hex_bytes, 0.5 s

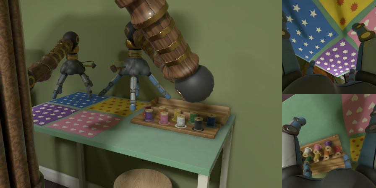R -24 321 1080, 0 100 1, 5 -1 100, 188, tips 0 -104 180, 146 0 158, 0 103 180, -141 0 162. L -356 375 1369, 0 100 0, 88 0 -47, 187, tips 0 104 180, 143 0 159, 0 -102 180, -144 0 159. Base. Camera 1232, 0 27 96, 100 0 0

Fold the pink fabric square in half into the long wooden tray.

8487DD81D8047FB82B15E8008458068008008008007AD7FD80080080076781C8018037FD9C914C8007BE7F481A8007EF8008217ED7E68007F0800800800
